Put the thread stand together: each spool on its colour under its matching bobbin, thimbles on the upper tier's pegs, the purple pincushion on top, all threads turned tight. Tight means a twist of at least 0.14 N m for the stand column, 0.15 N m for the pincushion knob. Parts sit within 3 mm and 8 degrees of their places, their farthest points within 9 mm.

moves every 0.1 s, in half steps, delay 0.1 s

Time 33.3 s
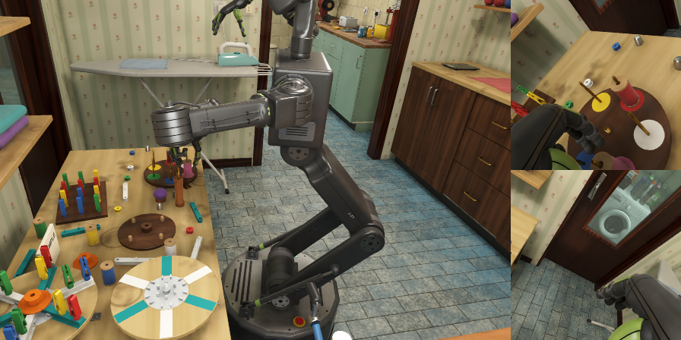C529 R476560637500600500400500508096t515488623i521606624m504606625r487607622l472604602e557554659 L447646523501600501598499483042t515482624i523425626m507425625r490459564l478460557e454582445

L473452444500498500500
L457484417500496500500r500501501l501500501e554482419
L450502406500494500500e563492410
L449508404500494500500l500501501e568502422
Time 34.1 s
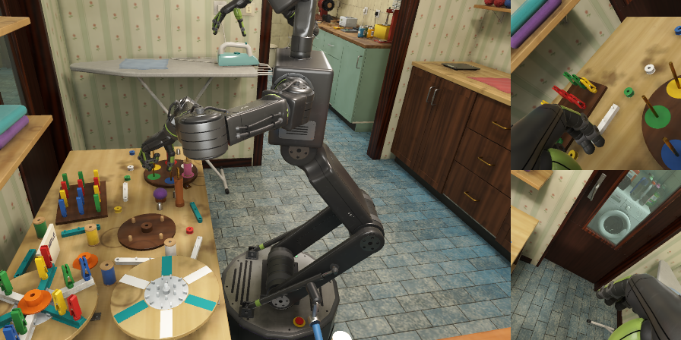C529 R476559637500600501400500508096t515488623i521606624m504606625r487607622l472604602e557554659 L430638491500600501599500488042t515482624i523425626m507425625r490460566l478461560e477575415

L451508404500494500500
L450508406499496502500
L448508406499496502500
L448508406500494500500
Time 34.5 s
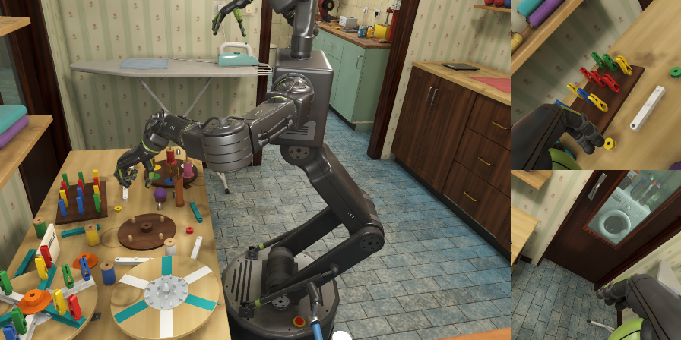C529 R476559637500600501400500508096t515488623i521606624m504606625r487607622l472604602e557554659 L419640470500600501600500491042t515482624i523425626m507425625r490460566l479461560e489577407

L450508406500494500500
L449508408499496502500
L452508413499496502500
Re501500498 L457506422497496501500e495496502
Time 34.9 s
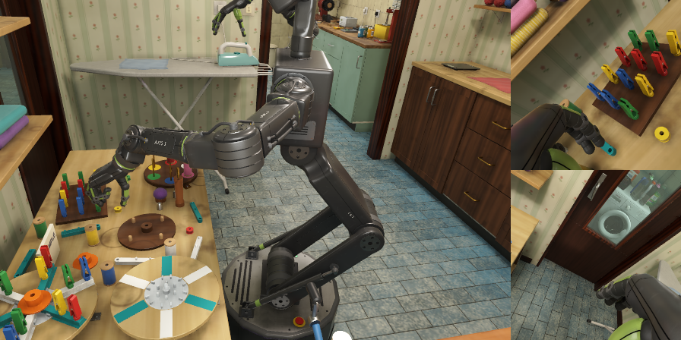C529 R476559636500600501400500508096t515488623i521606624m504606625r487607622l472604602e557554659 L406643446500600501600500495042t515482624i523425626m507425625r490460566l479461560e493578405

L468504440
L478502460499498502500
L490500482
L498498495
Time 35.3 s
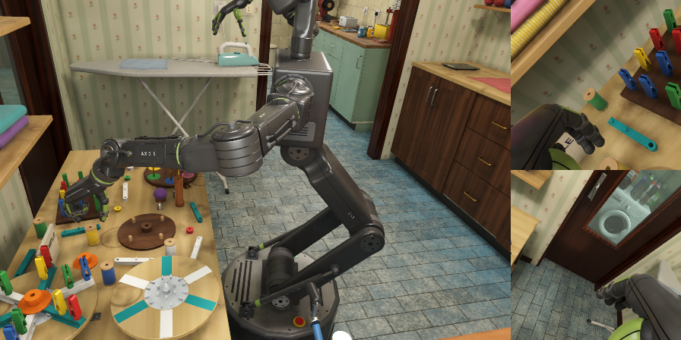C529 R476559636500600501400500508096t515488623i521606624m504606625r487607622l472604602e557554659 L400644435500600500600500497042t515482624i523425626m507425625r490460566l479461560e492577405

L500498500
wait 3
L501498503
hold
L501500503
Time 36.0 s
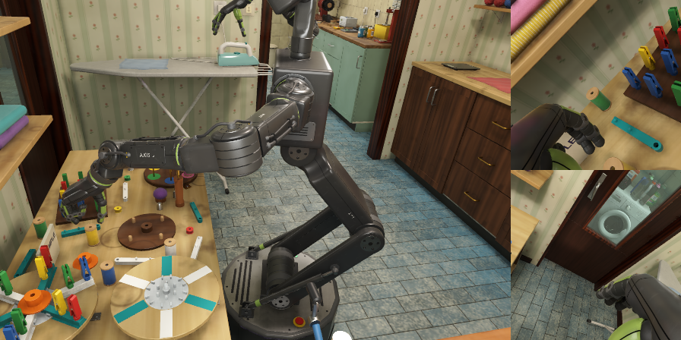C529 R476559636500600501400500508096t515488623i521606624m504606625r487607622l472604602e557554659 L400644434499600500600501497042t515482624i523425626m507425625r490460566l479461560e492577406

hold
hold
hold
L498512499
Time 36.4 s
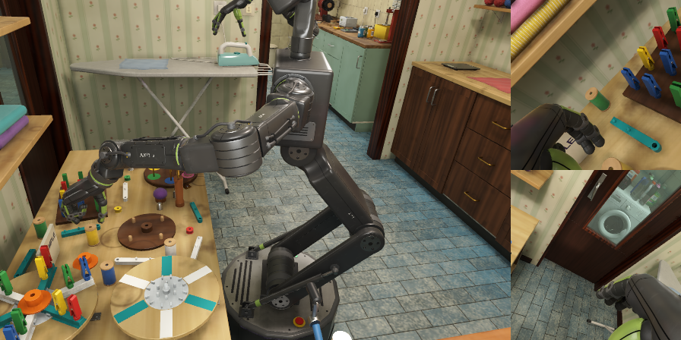C529 R476559636500600501400500508096t515488623i521606624m504606625r487607622l472604602e557554659 L400644435499600500600501497042t515482624i523425626m507425625r490460566l479461560e492578406

L498526499
L498534499
L501534498t500494500i500507500m500506500
L500528500t500488500i500512500m500512500
